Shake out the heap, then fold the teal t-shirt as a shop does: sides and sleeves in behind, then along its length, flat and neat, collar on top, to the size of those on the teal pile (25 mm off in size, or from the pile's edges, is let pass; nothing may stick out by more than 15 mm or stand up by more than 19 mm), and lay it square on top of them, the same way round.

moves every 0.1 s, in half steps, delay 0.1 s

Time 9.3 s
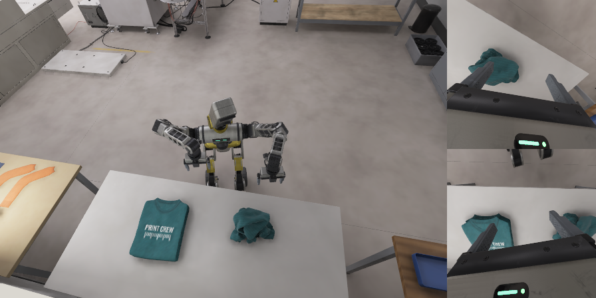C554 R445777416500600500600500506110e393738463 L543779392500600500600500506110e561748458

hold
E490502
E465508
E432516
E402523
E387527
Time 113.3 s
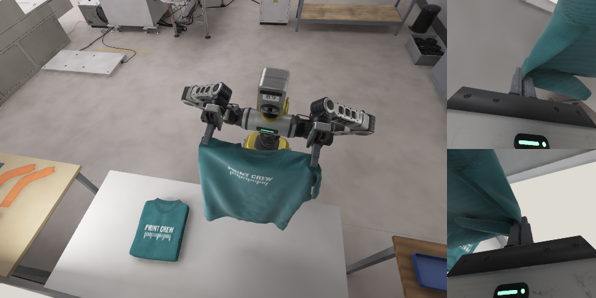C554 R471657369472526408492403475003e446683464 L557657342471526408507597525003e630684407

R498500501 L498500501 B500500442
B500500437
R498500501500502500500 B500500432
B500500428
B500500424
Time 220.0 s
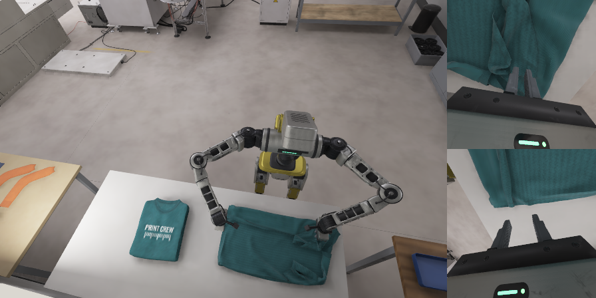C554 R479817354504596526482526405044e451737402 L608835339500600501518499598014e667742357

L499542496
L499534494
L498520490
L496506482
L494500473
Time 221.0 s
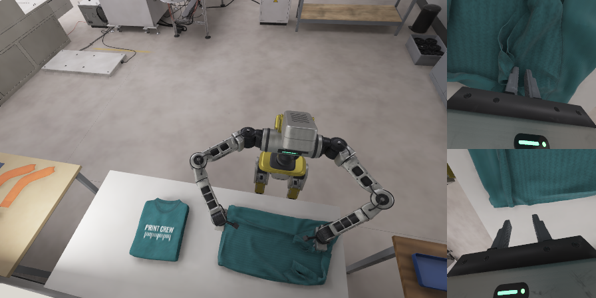C554 R479817354504596526482526405044e451738402 L606844327500600501518499598014e660747353

L488502453
L487502450
L485500448
L484500446
L488502453
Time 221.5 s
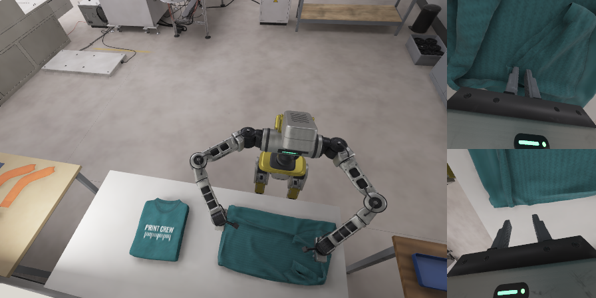C554 R479817354504596526482526405044e451738402 L602844313500600501518499598014e652750349

L491500465
L493492477
L497484486
L498474492
L499470496
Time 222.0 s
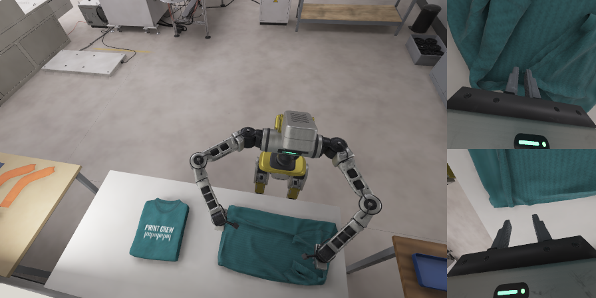C554 R479817354504596526482526405044e451738402 L600842306500600501518499598014e647751348

L500480498
hold
hold
hold
L508502488500500500511
L515504474
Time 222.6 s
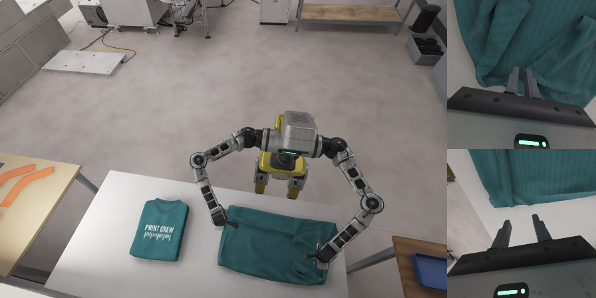C554 R479817354504596526482526405044e451738402 L600838306500600500518500598014e648749348

L515506474498502500500
L511508483
L507516492
L503524497
L502526500
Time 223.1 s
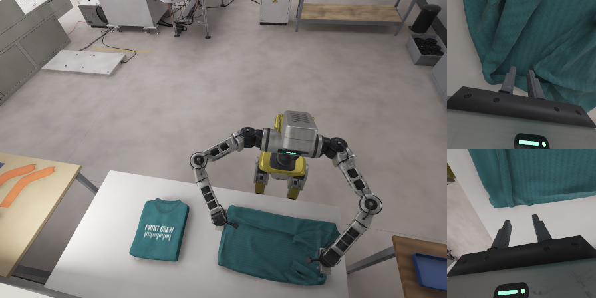C554 R479817354504596526482526405044e451738402 L604840301500600500519500598025e647751348

L504522499
L508514500
L516504499e504496499
L528500498
L536500498
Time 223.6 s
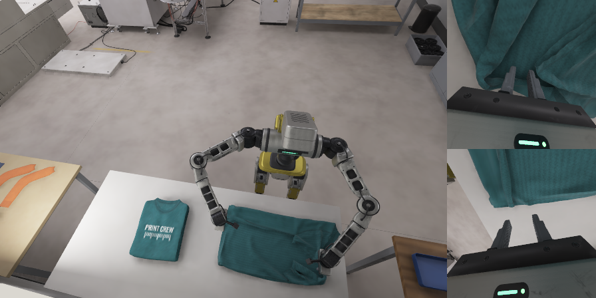C554 R479817354504596526482526405044e451738402 L606845301500600500519500598025e646753348

L543502501
L546502503
L545500501
L543500501
L544500503
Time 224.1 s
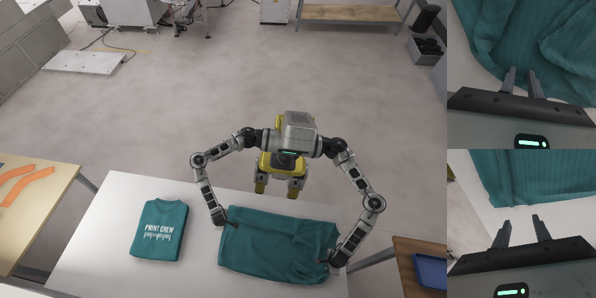C554 R479817354504596526482526405044e451738402 L617845301500600499519501598025e653752350

L544500505
L544500507
L546500507
L544500507
L538500506
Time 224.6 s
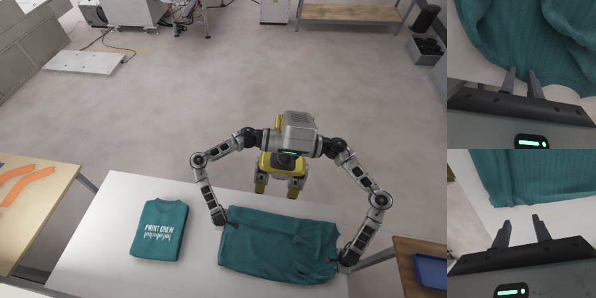C554 R479817354504596526482526405044e451738402 L629845302500600499519501598025e661751354

L528500506
L519498504
L509490502
L502480500
L498464500
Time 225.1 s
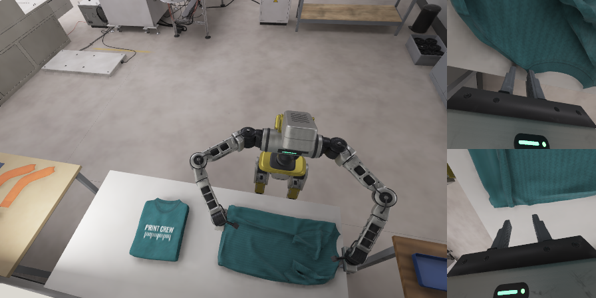C554 R479817354504596526482526405044e451738402 L636844304500600500519500598025e666750357

L498452500
L496440501
L494440501
L494460501e504478499
hold
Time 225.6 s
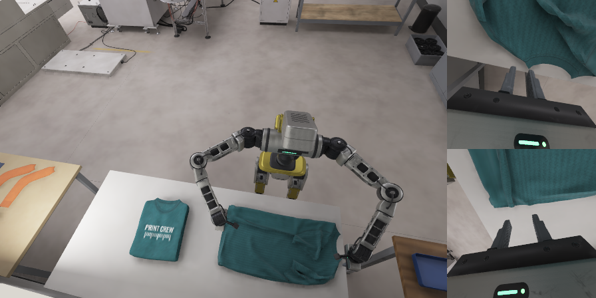C554 R479817354504596526482526405044e451738402 L635831304500600499519501598025e669744359

hold
hold
hold
L500498500
hold
Re499508504 Le502508502
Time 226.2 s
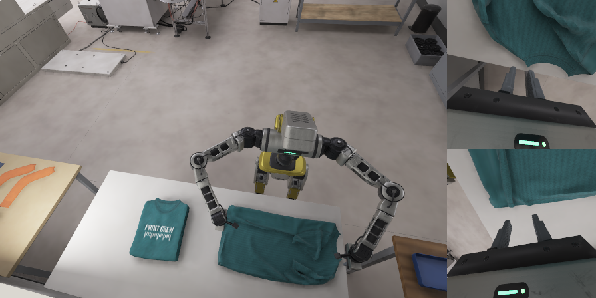C554 R479817354504596526482526405044e451738402 L634829304500600500519500598025e670742358

R500498500e497514505 Le507514505
Re497516507 Le505514503
Re497516507 Le507516505
Re497518507 Le507518505
Re497524507 Le508522507
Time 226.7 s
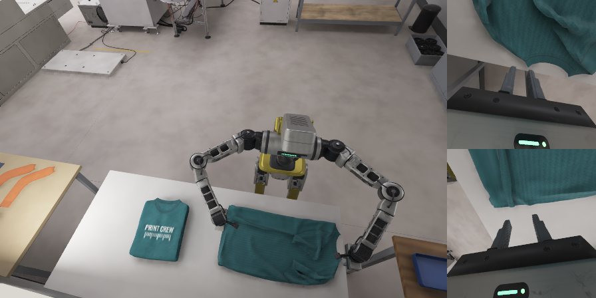C554 R479817354504597526482526405044e451741403 L634829304500600499519501598025e671745359

Re497524507 Le507524505
Re497526507 L500498500e507526505
Re499524506 Le505522505
Re499526506 Le505526505
Re499528506 Le505530505
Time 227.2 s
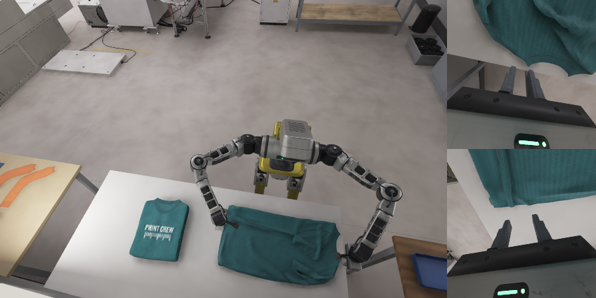C554 R479817354504597526482526405044e450748405 L635829304500600499519501598025e673752361

Re499530504 Le505530505
Re499524504 L500500500e503526503
Re501522504 Le500522502
R500502500e501526504 L500502500e501526504
Re501526504 Le503528503
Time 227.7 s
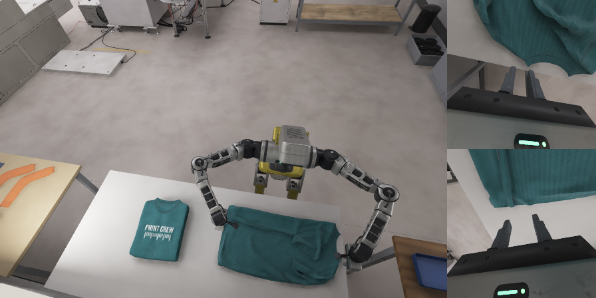C554 R479817354504597526482526405044e450755406 L635829304500600499519501598025e674759362

Re500522502 Le500522502
R500500500e500516502 L500500500e500516502
Re500512502 Le500514500
Re500508500 Le500510500
R500502500e500506500 Le500504500
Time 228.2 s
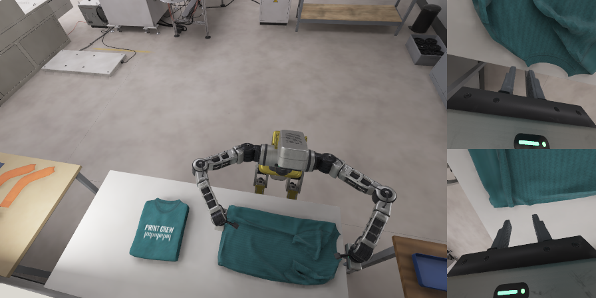C554 R479817354504597526482526405044e450760407 L635829304500600500519500598025e675765363

hold
hold
hold
R502508473496500499506 L471504500500506500517
R505516448490500500500 L442506498500510500500
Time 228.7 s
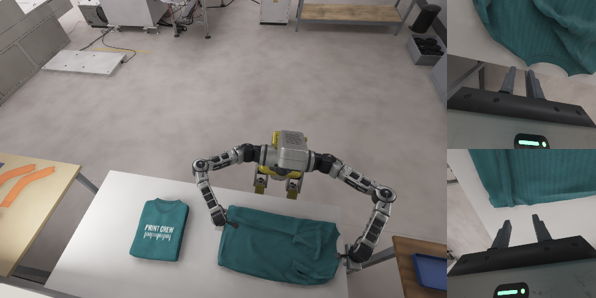C554 R479817352505597525482525405050e451761405 L632830304500600500520501598033e674765362

R507520437488500502500 L430506497500512500500
R507520437488500502500 L433506500500512500500
R507518437488500502500 L434506500500512500500
R507518437488500502500 L432504498500514500500
R508518439488500502500 L432504498500514500500
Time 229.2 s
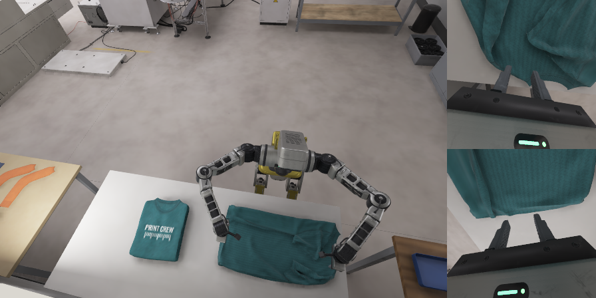C554 R481823335503599515482515403050e457763395 L614831303500600500532500595042e663765355

R506518440488500502500 L433506500500512500500
R507518437488500502500 L433506500500512500500e450496476
R507518437488500502500e533506464 L432504498500512500500
R507518437488500502500e534504468 L432502498500512502500
R505516438488500502500 L433504500500514502500
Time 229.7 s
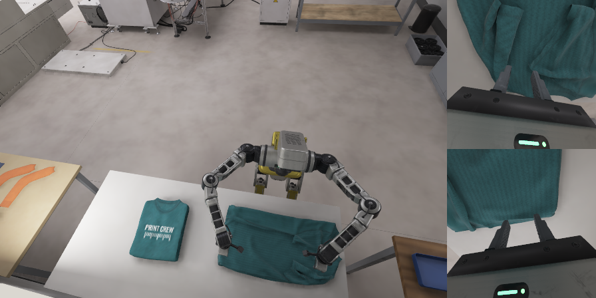C554 R483827319501600506481506402050e464765387 L597832303500600500541500591042e653765349

R506518440488500502500 L432506498500514500500
R507518437488500501500 L432506498500512500500
R507518437488500501500 L433504500500512500500
R506518443488500502500 L436504499500512500500
R505510464 L461502498
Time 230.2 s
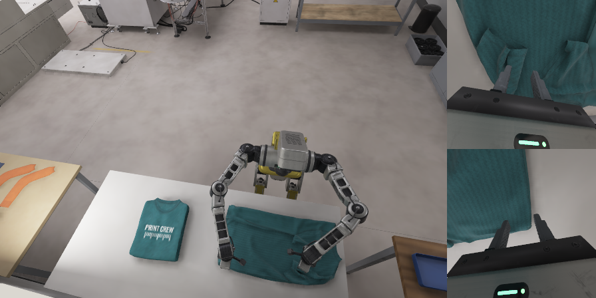C554 R485832301500600494481494402050e477770376 L577833302500600500553500585042e635767344

hold
L500500500
hold
R498502500 L500502500500500500491
R498514502 L500512502
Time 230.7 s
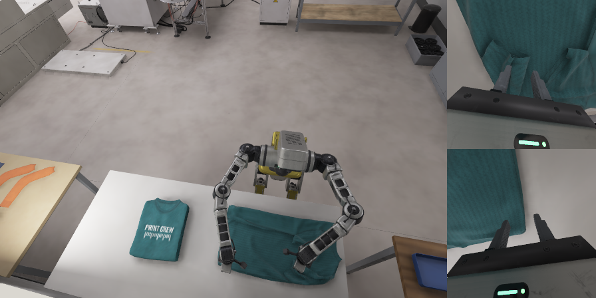C554 R485833300499600493481493402050e479771375 L576833302500600500554500584042e633767344

R499528504 L502524502
R499534504 L502528502
R499530504502500500500 L502526502
R499526504 L502524502
R499524504 L502522502498502500500
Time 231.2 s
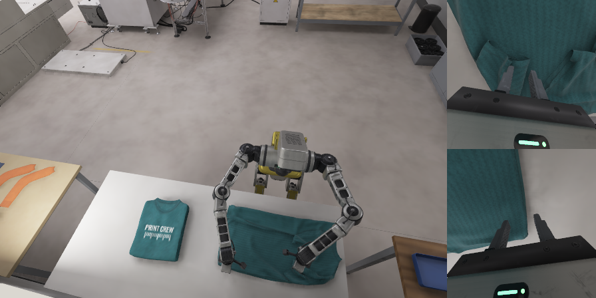C554 R485839301499600494482494402050e478773375 L576840303500600500554500584033e633769344

R499522504 L500518502
R498518502 L500516502
R500516500502500502500 L500514500
R500516500 L500512500
R502512500500500500500 L500510500
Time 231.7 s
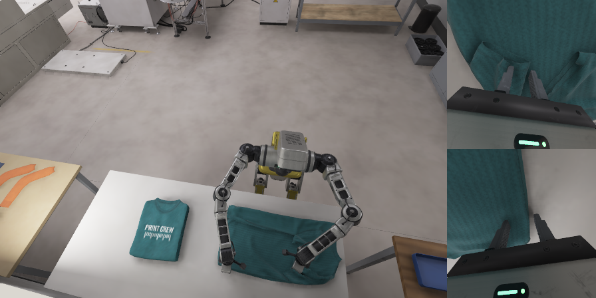C554 R485845301499600495482495402050e478776375 L576844303500600500554500584033e633772344

R500508500 L500508500
R500506500 L500506500
R500504500
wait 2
R500504500500500500492 L500502500500500500495
hold
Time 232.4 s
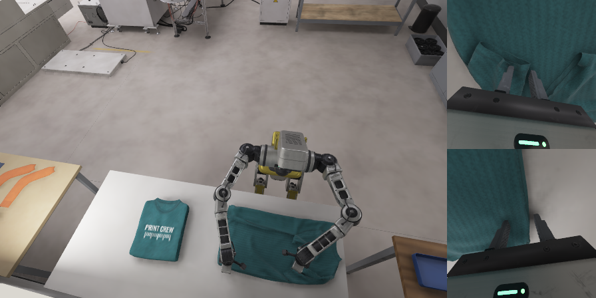C554 R485846301499600495481495402050e479777375 L576845303500600499555501584033e633773344

hold
L500502500502500500497
hold
hold
R500504500500500500491 L500502500500500500496
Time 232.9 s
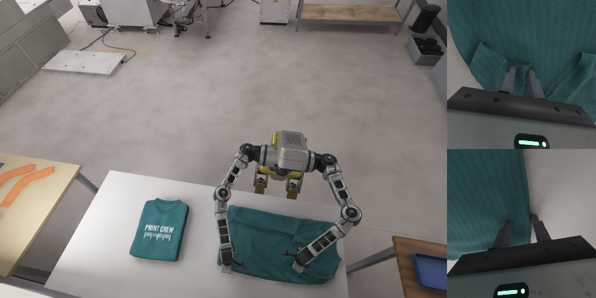C554 R485846301499600495481495402042e479777375 L576845303500600500555500584025e633773344

hold
hold
hold
R500502498500500500490 L500502500500500500493
R500502498500500500490
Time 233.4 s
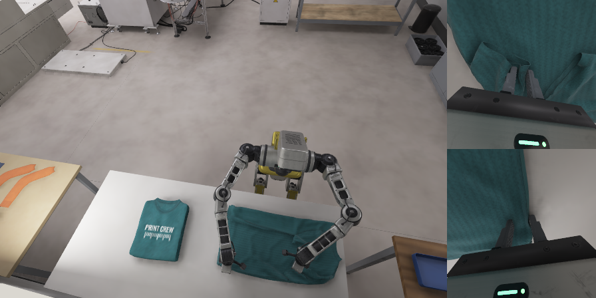C554 R485846301499600495481495402024e479777375 L576845303500600499555501584014e633773344

hold
R500502500498500500490 L500502500502500500496
R500502500498500500490
R500502500500500500503
R500502500500500500494 L500502500500500500496
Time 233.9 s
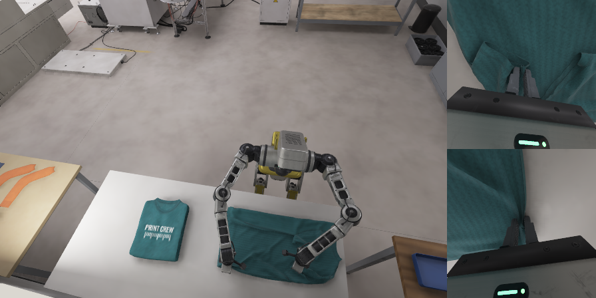C554 R485846301499600494481494402017e479777375 L576845303500600500555500584011e633773344

hold
L500502500500500500503
hold
hold
L500502500500500500497
hold
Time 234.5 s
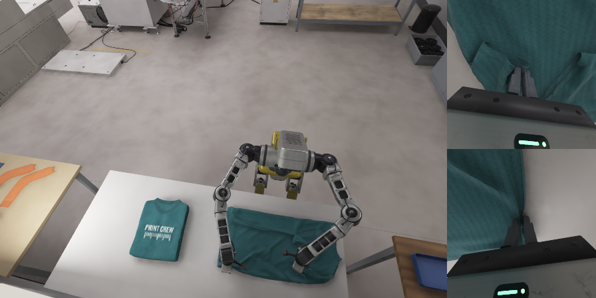C554 R485846301499600494481494402007e478777375 L576845303500600500555500584005e633773344

L500502498500500500504
L500502498500500500495
hold
L500502500
hold
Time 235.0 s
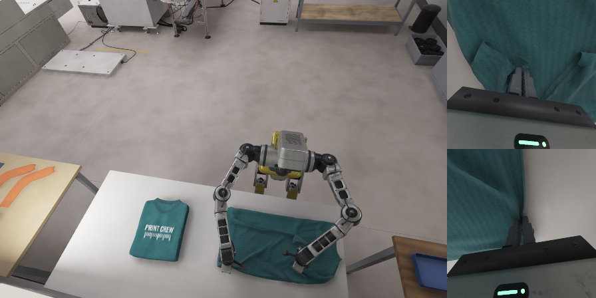C554 R485846301499600494481494402007e478777375 L576845303500600500555500584003e633773344

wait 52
R500498498496500501500 L502484498498504500500
R500494498492500502500 L505466497495510503500
R498490500488500502500 L509456494493512506500
R500490500488500502500 L509456494495512505500
R500490500490500502500 L509458494495510503500
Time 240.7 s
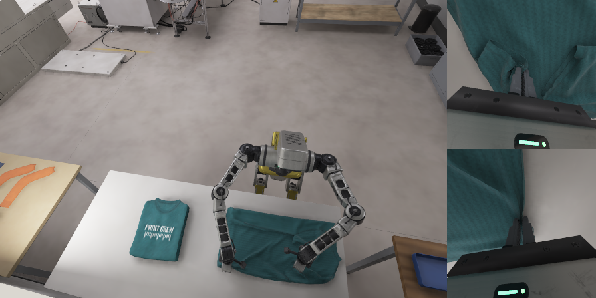C554 R485845301498599488482488402007e474775378 L578838302497600496560505580003e638769345

R500490500490500502500 L511464494495510503500e520478506
R501488504492500502500 L512466491495510505500e522478508
R501490504 L512466489493508508500
R501492504496500501500 L513466485493508508500
R501490504 L515468483493508508500
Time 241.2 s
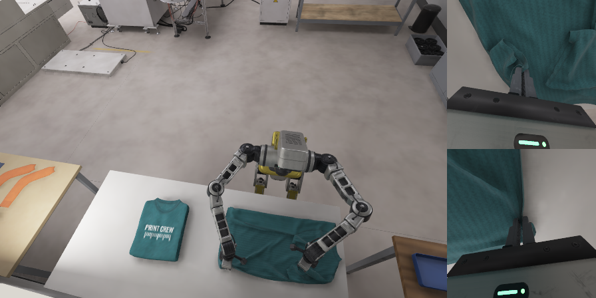C554 R485842302496598482482482403007e470773380 L580829300492599491566512574003e643764346

R499490504496500501500 L514468479493506508500
R501490504 L515470476493506508500
R501490504498500500500 L517472472493506506500
R501490504496500501500 L516472470491506506500
R501490506 L518472468491506508500
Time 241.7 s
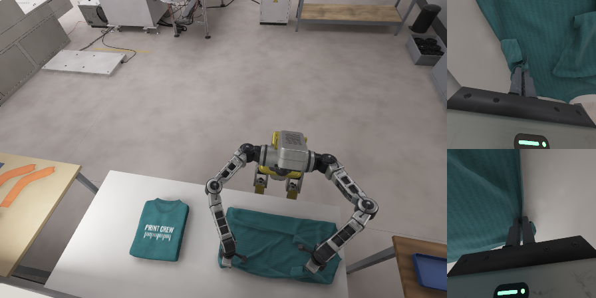C554 R485840303496598479482479404007e468771382 L585821294485598486569520569003e648763348

R501490506498500500500 L521472463493508508500
R501490506498500500500 L520474461493508508500
R501492506496500501500 L520478461493506508500
R501492506496500501500 L522478459491506508500
R501492506 L522480459491506506500
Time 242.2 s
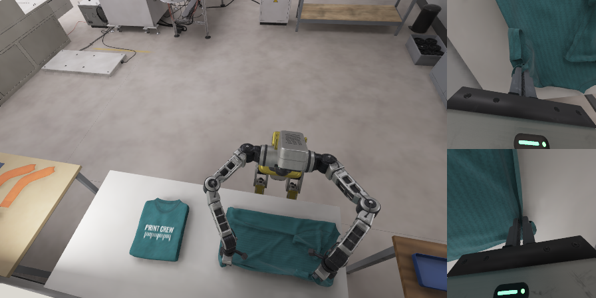C554 R485837305495597476482475405007e465769385 L590814284477596481572530563003e650763349

R498494502498500500500 L515490474
L504496491
R500500500
hold
hold
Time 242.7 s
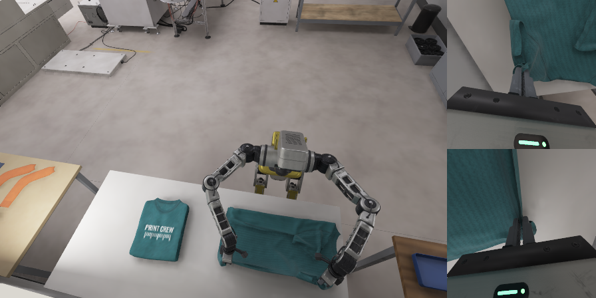C554 R485836305495597474482474405007e464768386 L593811279474594478573534560003e650763349

hold
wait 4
R502494508 L506492519
R504488518 L510482539500502502500
R505486522 L514478546
R505492522 L514484548
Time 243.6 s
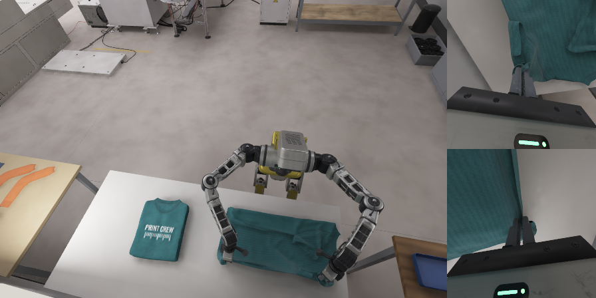C554 R486834308495596474482474405007e463768387 L594809284473594478573535559003e654762350

R505494522 L514492548
R503496522e489488515 L515494550500502500500
R502498520492502502500 L513498552497506505500
R504502520484502503500 L516504554496510509500
R505504522480500504500 L516510556494512509500e556508541
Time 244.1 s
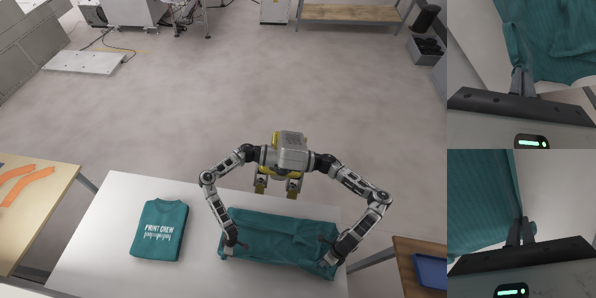C554 R487833314494595469482468407007e458765393 L598807299469592477574538556003e669762359

R504504520480500504500 L516514558494514509500
R502506520480500504500 L516516556494514509500
R504508518480500504500 L516520554494512511500
R503510516482500504500 L513524552494510511500
R503510516484500503500 L513528550496508509500
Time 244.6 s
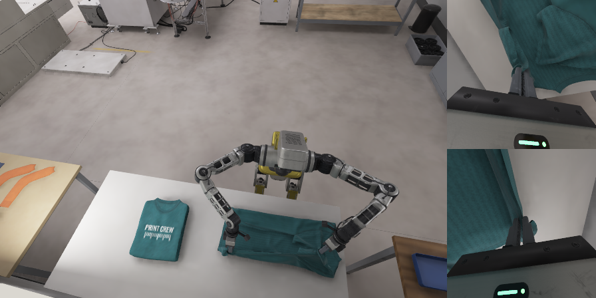C554 R488835319490587452484451414006e452766401 L602812314458587475575549545003e683767372

R501510516486500503500 L512534548496506509500
R501512514486500503500 L512540547496506509500
R502514512484500503500 L511544543494506509500
R502514510486500503500 L508548539496506509500
R502514510492500502495 L507548535497504505500
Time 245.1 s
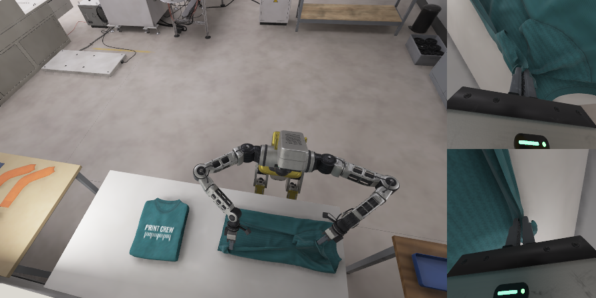C554 R489838322489580441485440421006e450769405 L605822325450583474573556539003e689772381

R502512508 L509548531
R500512508 L508552529
R499512506 L505550525
L503530516
R500502502
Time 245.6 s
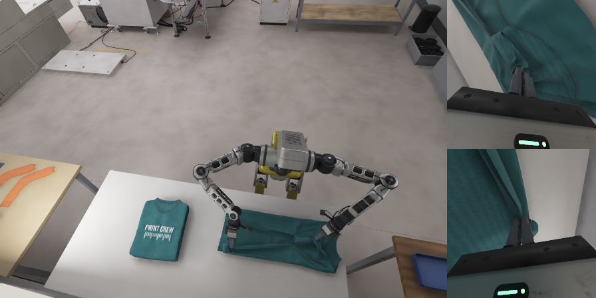C554 R489841324488579440485439422004e449772406 L606835333449582474573557537003e693775388

hold
L502500500
hold
L500502500
Re503492495
R500502498
Re502490498 Le499484496
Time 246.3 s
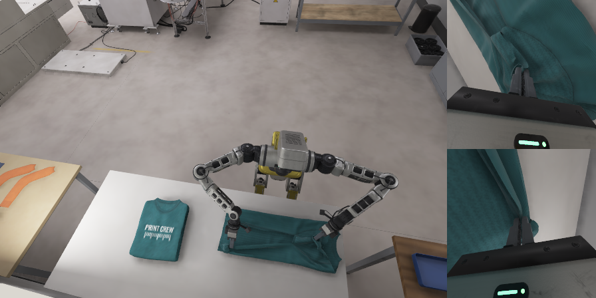C554 R489841324488579440485439422004e449771406 L606835333449582474573557537003e693775388

Re502488498 Le497478495
Re501484496 Le497474495
Re503486495 L502502500e497474495
Re503484493 Le494472493
Re505480493 Le496470491
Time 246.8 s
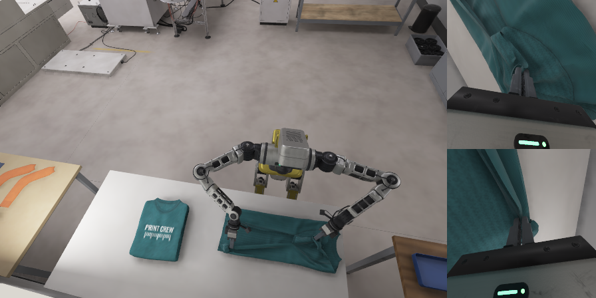C554 R489841324488579440485439422004e450768404 L606835333449582474573557537003e692770386

Re505480493 Le494470489
R498502500e505480493 Le494470489
Re507480492 Le493468487
Re507478492 L500500500e491466486
Re507478492 Le491466486
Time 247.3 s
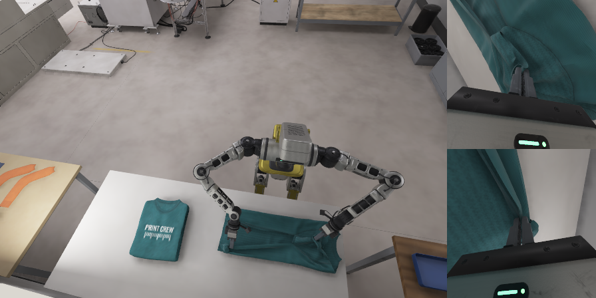C554 R489841324488579440485439422004e451763402 L607835333449582474573557537003e690762383

Re509478492 Le491468486
Re509480492 Le491470486
Re507482494 Le491474488
Re505484495 Le492476490
R500498500e505486497 Le494480491
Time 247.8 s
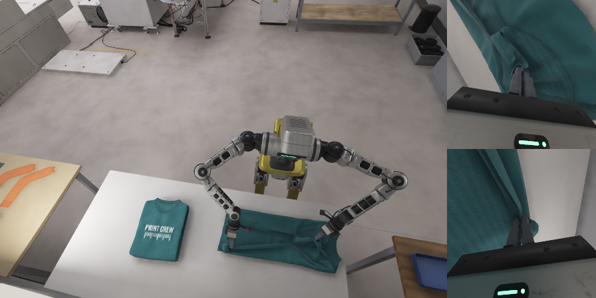C554 R489841324489579440485439422004e454757400 L606835333449582474573557537003e688753379

Re503488497 Le494484493
Re503490497 L500498500e495486495
Le497486495
R500498500
hold
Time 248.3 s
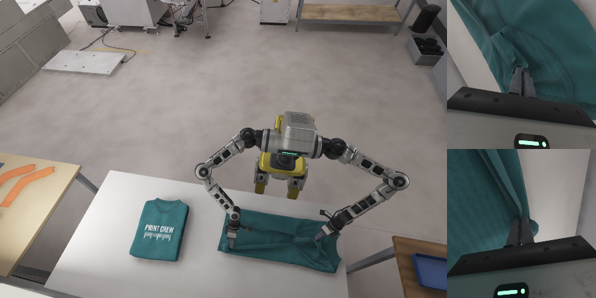C554 R489841324489579440485439422004e455754399 L606835333449582474573557537003e686749377

L502498500
hold
hold
hold
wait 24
R499504504 L497516513
